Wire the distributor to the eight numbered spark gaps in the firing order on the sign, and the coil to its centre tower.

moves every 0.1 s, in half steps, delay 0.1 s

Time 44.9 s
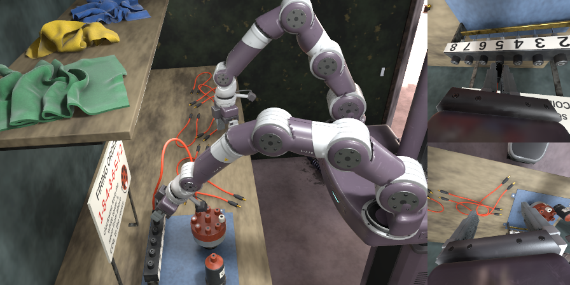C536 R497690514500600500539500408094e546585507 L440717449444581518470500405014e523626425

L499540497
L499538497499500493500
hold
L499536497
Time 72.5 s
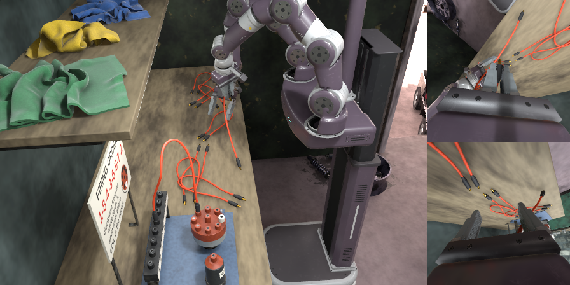C536 R488725602469582452584500445080e516609626 L500680569507595531418523448014e545584524

hold
hold
hold
R500498496 L504498497
hold
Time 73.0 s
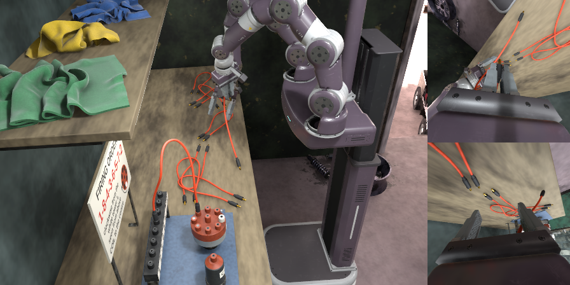C536 R488725602468582452584500445080e516609626 L500680569507595531418523448014e545585524

hold
hold
R491508500500500500480 L502494496
R479522503 L502488496
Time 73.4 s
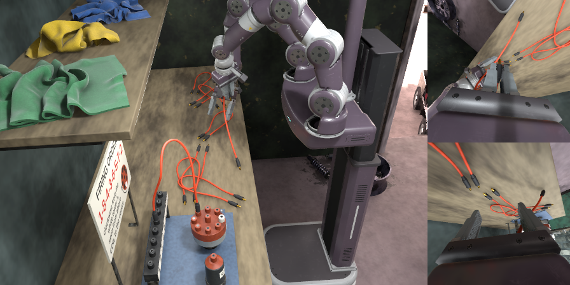C536 R488725602468582452584500445080e516609626 L500680569507595531418523448014e545584524

R464536505 L501486498
R454546508 L503486499
R449552508 L503486499
R452552507 L503486499
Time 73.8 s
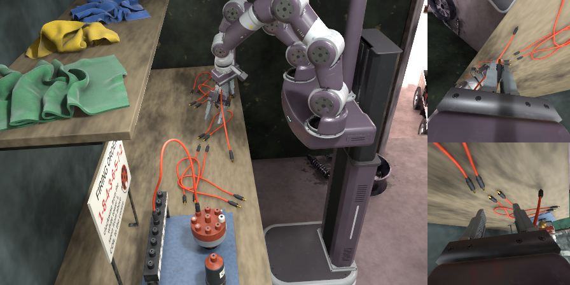C536 R480733603469582452584500446060e510617626 L500678568507595531418523448014e546584523

R461540507 L503486499
R472526506 L504486497
R485512504 L504484497
L504484497
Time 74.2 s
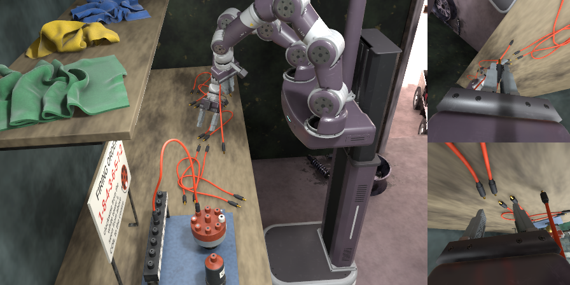C536 R471742605469582452584500446060e505627627 L500675569507595531418523448014e547583523

R501498498501500498500 L502486496
L502486496
L501486498
L503486499
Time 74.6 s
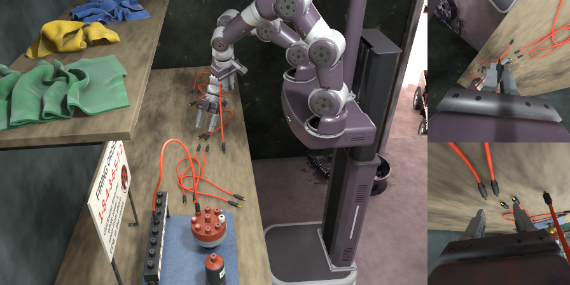C536 R471743605470582452584499446060e505628627 L500672568507595531418523448014e548582522

hold
hold
hold
hold
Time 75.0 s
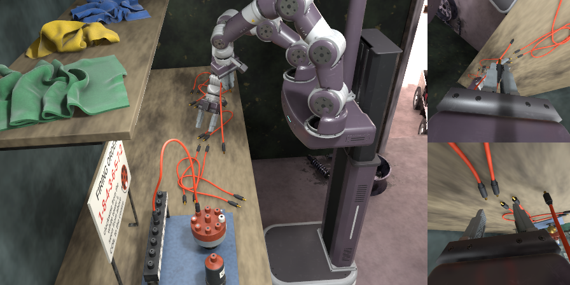C536 R471743605470582452584499446060e505628627 L500671568507595531418523448014e549582522

hold
R521490495499500502520
R542478492
R562468488
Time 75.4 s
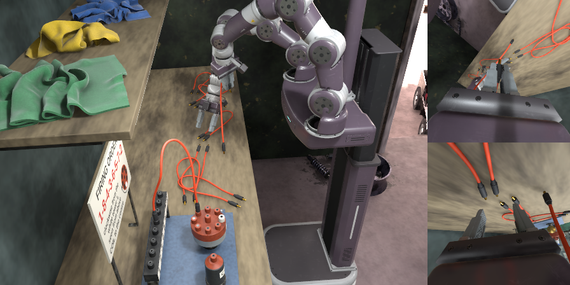C536 R472742605469582452584499446060e505627627 L500671568508595531418523448014e549582522

R575462483500498500500
R585460482
R587460483
R585460482
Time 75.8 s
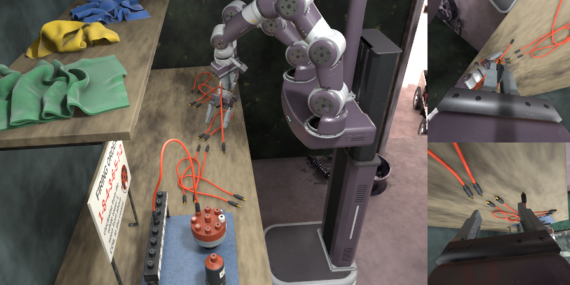C536 R486735602469582452584500446080e512618628 L500671568508595531418523448014e549582522

R580462482500500500500
R568468484
R552476490500502500500
R530486493
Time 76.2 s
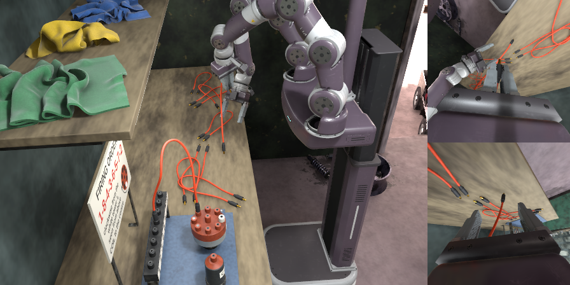C536 R503727599468582452584501445080e520610628 L500671568508595531418523448014e549582522

hold
hold
R501500498
hold
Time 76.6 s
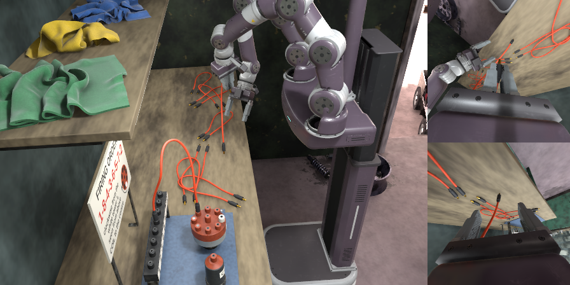C536 R506725598468582452583501445080e522609628 L500671568507595531418523448014e549582522

hold
hold
hold
R496512489494502499465
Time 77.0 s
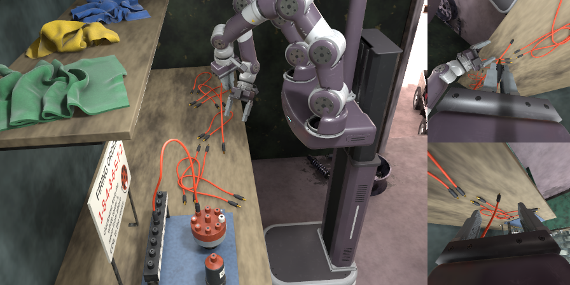C536 R506725598468582452583501445080e522609628 L500671568507595531418523448014e549582522

R490530479487506498500
R483548467479512497500
R478562458472516497500
R476566455472516497500
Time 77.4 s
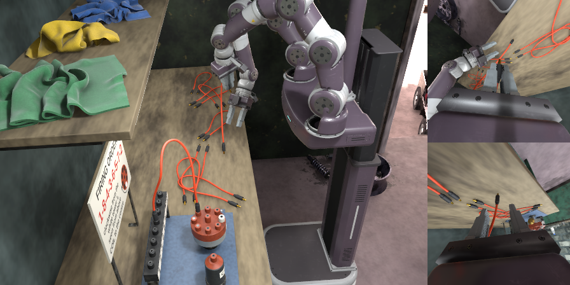C536 R503733593467576445580492440045e516618629 L500671568507595531418523448014e549582522

R476562457475516497489
R480550463481514497500
R482538469487510498500
R482528473492506498500
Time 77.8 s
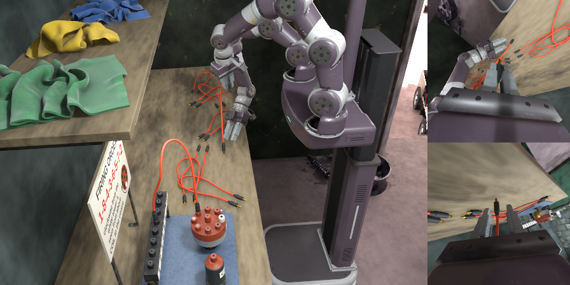C536 R498746585462567436573479435034e508638628 L500671568507595531418523448014e549582522

R481522475496504500500
R478520476
R479516479499502502500
R488508488
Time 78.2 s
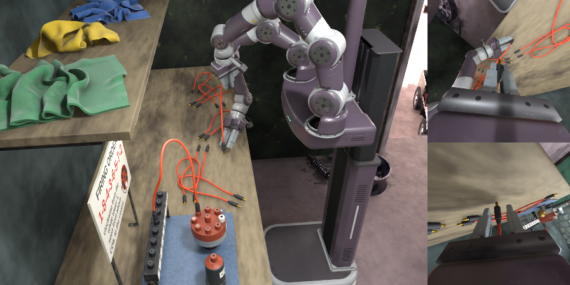C536 R493751580461566435571477434034e505645622 L500671568507595531418523448014e549582522

hold
hold
R503498499500500500466
R501498498
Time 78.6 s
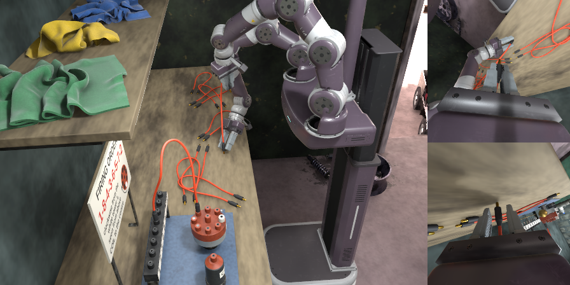C536 R492752579461565435571477434032e504646620 L500671568507595531418523448014e549582522

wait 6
R503498499
hold
hold
R503488499 L501502489496498504500
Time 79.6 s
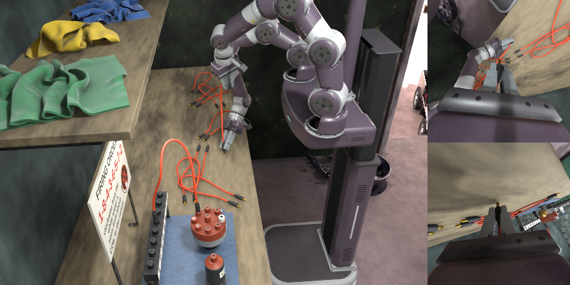C536 R492752579461565435571477434014e504646620 L500671568507595531418523448014e549582522

R503474499 L499508479488498510500
R504460497 L499514466483496516500
R504446496 L498518454481494524500
R506434496504498500500 L495524446481494529500
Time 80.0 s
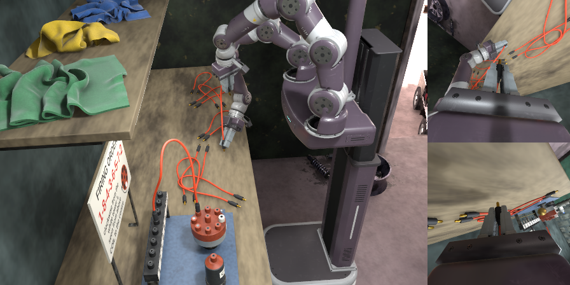C536 R493747579461566435571477434014e505641620 L499673565501597524417514445014e551581521

R506428496510496498500 L493526441482496531500
R506424496513496497500 L492528436488496534500
R504424496514498498500 L493530432493494537500
R504424497513500500500 L495530433500494531500
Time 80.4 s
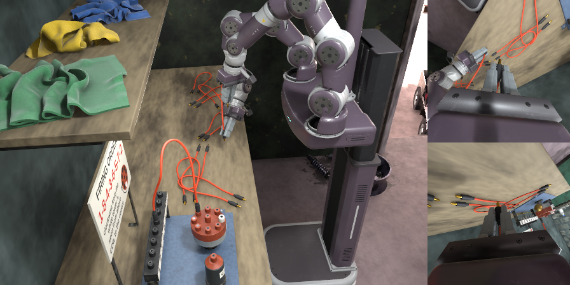C536 R494733579463570439572480433014e509623616 L498679553478597512419489442014e557579518

R505426498513500500500 L497528438506494525500
R503442499512500499500 L499522453509494518500
R501460498509502500500 L499512466508494511500
R500470500506502501500 L498508472508494506500
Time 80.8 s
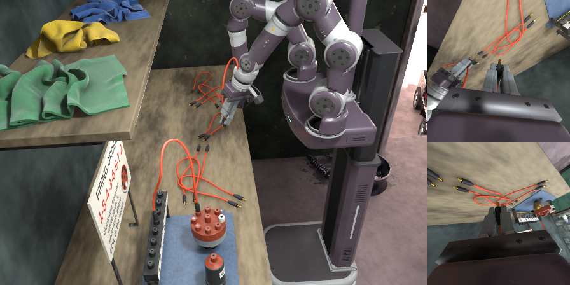C536 R494718579463576447572487431014e517605610 L497685541460591514425477439014e561580514

R502470501506502501500 L498510472506494505500
R502468501506502501500 L499514470509494504500
R503454499508504502500 L499518462519492503500
R503438499511508501500 L499524453529486501500
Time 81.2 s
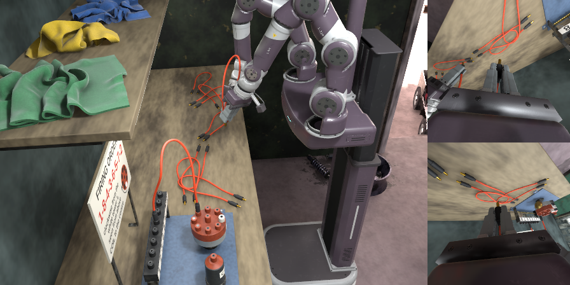C536 R494712579461578451570491429014e523598607 L496688535455588517429476434014e558578513

R503432499513508502500 L502524452530482497500
R505438498510508503500e581450480 L503518457528482498500e469516467
R504452500508506502500e569466487 L504514469521484497500e480516472
R502464501506506501500 L503510479515488496500e487512480
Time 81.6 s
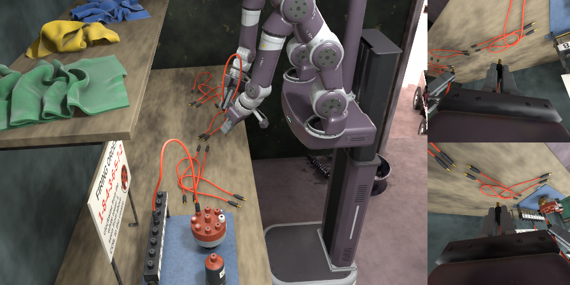C536 R494699579457581460566498425014e539585602 L496693526454583530437493423014e548579508

R499478502 L500504491508492497500
L499500497
hold
hold
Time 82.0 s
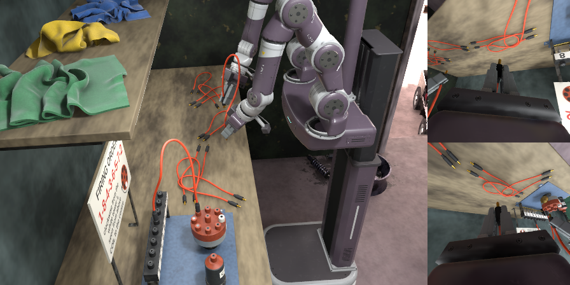C536 R494694579456582464564500423014e545582601 L496694523453582534442500419014e546581505

hold
hold
B500504500
B499512500
B497522500
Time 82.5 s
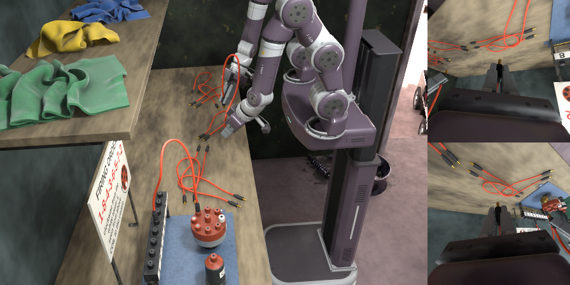C536 R494694579456582463564500423014e545582600 L496694523453582533442500419014e546581504

B496531500
B495541500
B495549500
B494555500
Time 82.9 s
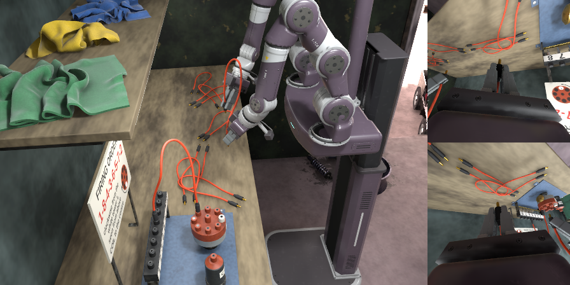C536 R496694567456582463564500423014e547582588 L498694511453582533442500419014e548581492

B493561500
B492565499
B492567499
B492569500
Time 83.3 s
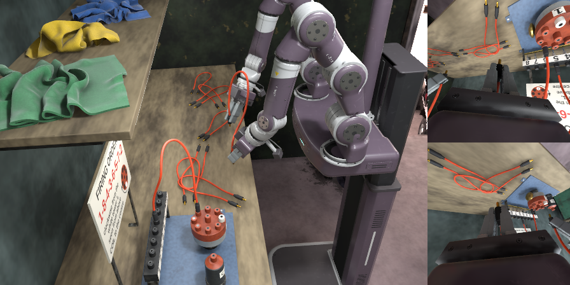C536 R500694541456582463564500423014e551582563 L502694485453582533442500419014e552581467

B492569500
B493567500
B493563500
B493559500
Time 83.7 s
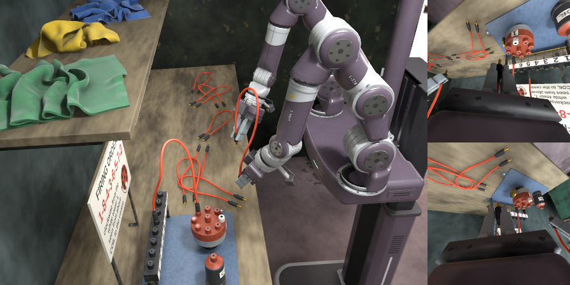C536 R505694512456582464564500423014e556582533 L507694456453582534442500419014e556581438

B494553500
B495545500
B496537500
B497528500
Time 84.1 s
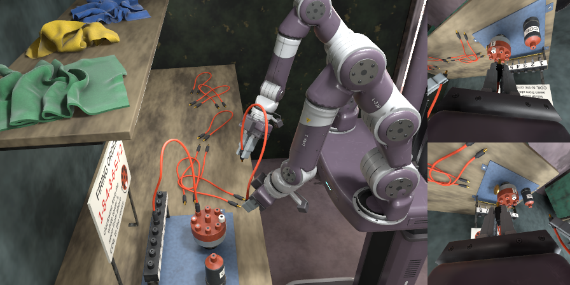C536 R509694488456582464564500423014e559582511 L510694432453582534442500419014e560581415

B498519500
B499508500
hold
hold
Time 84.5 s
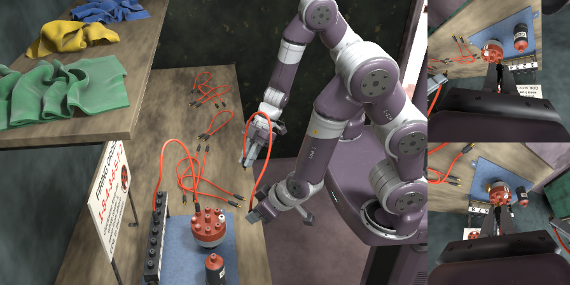C536 R510694480456582464564500423014e560582502 L512694424453582534442500419014e561581406

B500500500
hold
hold
hold
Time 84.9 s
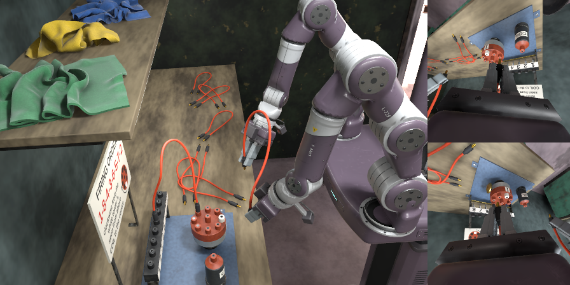C536 R510694481456582463564500423014e560582502 L511694425453582533442500419014e561581406

hold
hold
R496500507 L488500514
R488504514499498502500 L472502526499498502500e489510517
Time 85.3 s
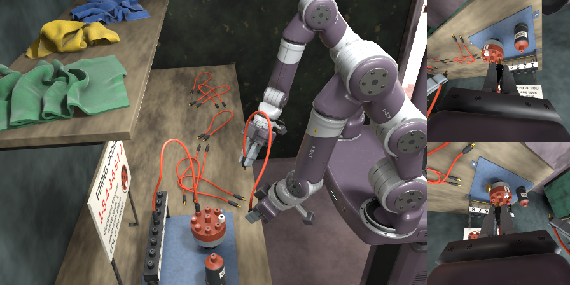C536 R510694480456582464564500423014e561582502 L511694424453582533442500419014e561581406

R479508521499494502500 L450504542500494504500
R472510529499492502500 L434504557502490505500
R468512533498490504500 L423506565504488506500
R464516538498488504500 L420510568504486504500
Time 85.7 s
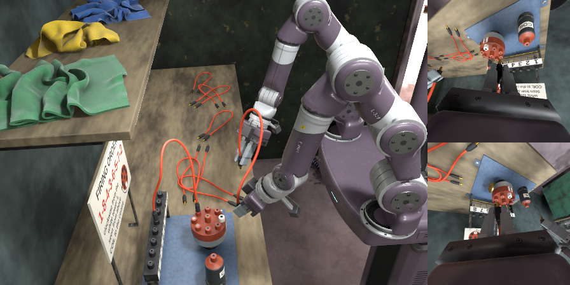C536 R506696484457582461567500426014e556584505 L502695433451581531445499416014e556584412

R464516538499488502500 L417516564505488503500
R464514536500486500500 L418522558504490502500
R469512531500486500500 L425528548
R474512530500488500500 L431530540501498503500
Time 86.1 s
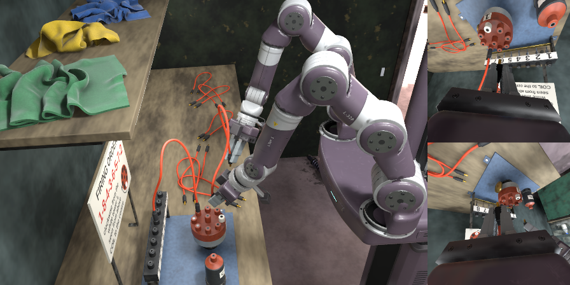C536 R497700492460581456574500433014e547589512 L483700446447580529453500412014e546592421

R480508522500490500500 L448528528
R486504515502494501500 L464526518
L478528509
R502498501 L486530506
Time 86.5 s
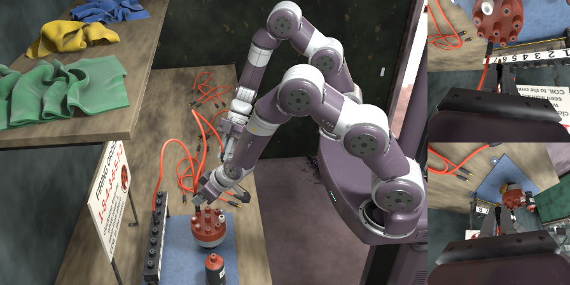C536 R492702498464581453579500439014e542592516 L472706453446579528453500411014e537601426

L491532505
R501498498500498500500 L494528504
R501498498 L497518501
hold
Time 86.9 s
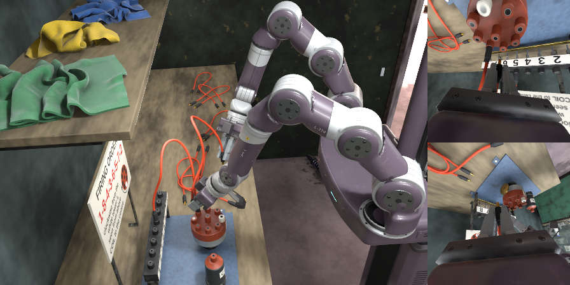C536 R492702498464581453579500439014e542592516 L469713455446579528453500412014e533607428

hold
hold
hold
hold
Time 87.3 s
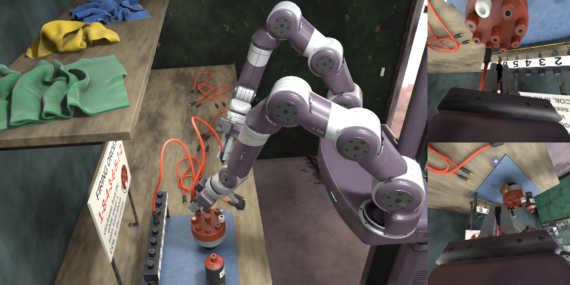C536 R492702498464581453579500439014e542592516 L469714455446579528453500412014e532608428

L500506496
L500514491
L500518491
L501516494
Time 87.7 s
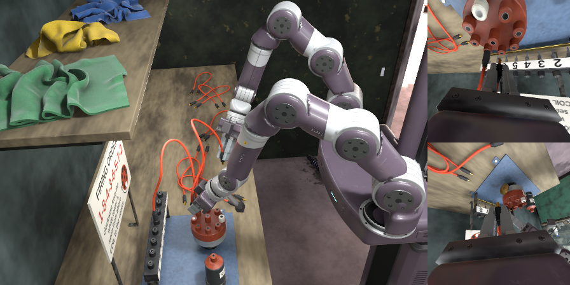C536 R492702498464581453579500439014e542592516 L468716454446579528453500412014e532609427

L502516496
L503516499
L503518499
L503520499
